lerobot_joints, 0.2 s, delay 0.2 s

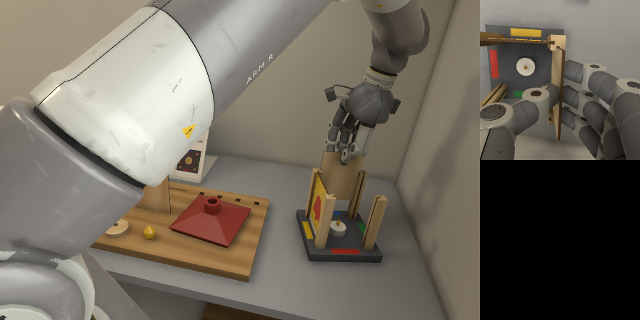R joints 10 48 17 66 -25 82 -65, 741 37 211, -2 19 -98, 72 68 11, 0, tips 0 -11 176, 30 10 178, 0 9 178, -30 9 178. Torso joints 754. Camera 61 -220 537, 67 58 -46, 67 -74 5
{"j1.pos": 10.4, "j2.pos": 47.7, "j3.pos": 16.7, "j4.pos": 65.6, "j5.pos": -25.1, "j6.pos": 81.7, "j7.pos": -65.4, "grip.pos": 0, "thumb_x.pos": 0.0, "thumb_y.pos": -11.3, "thumb_z.pos": 175.8, "index_x.pos": 30.3, "index_y.pos": 9.6, "index_z.pos": 177.5, "middle_x.pos": 0.0, "middle_y.pos": 9.0, "middle_z.pos": 178.2, "ring_x.pos": -30.3, "ring_y.pos": 8.6, "ring_z.pos": 178.1, "t1.pos": 753.5}

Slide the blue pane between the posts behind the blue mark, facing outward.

{"j1.pos": 10.5, "j2.pos": 50.5, "j3.pos": 16.7, "j4.pos": 67.8, "j5.pos": -23.5, "j6.pos": 75.5, "j7.pos": -63.5, "grip.pos": 0, "thumb_x.pos": 0.0, "thumb_y.pos": 12.5, "thumb_z.pos": 163.3, "index_x.pos": 30.3, "index_y.pos": -3.2, "index_z.pos": 171.7, "middle_x.pos": 0.0, "middle_y.pos": -4.7, "middle_z.pos": 172.4, "ring_x.pos": -30.3, "ring_y.pos": -3.7, "ring_z.pos": 172.6, "t1.pos": 753.6}
